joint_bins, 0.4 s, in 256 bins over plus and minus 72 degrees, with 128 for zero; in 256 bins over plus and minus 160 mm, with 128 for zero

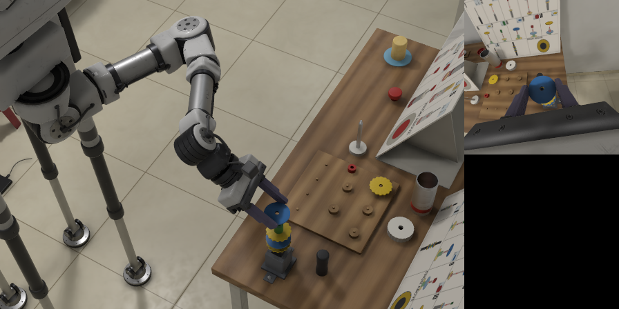R joints -75 91 78 129 126 82 -69, 757 110 217, 71 19 -68, 25 -97 -1, 52. Torso joints 612. Camera 1259 -591 1528, -40 46 -79, 80 60 -5

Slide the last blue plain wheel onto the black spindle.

128 127 129 128 129 127 128 107 128
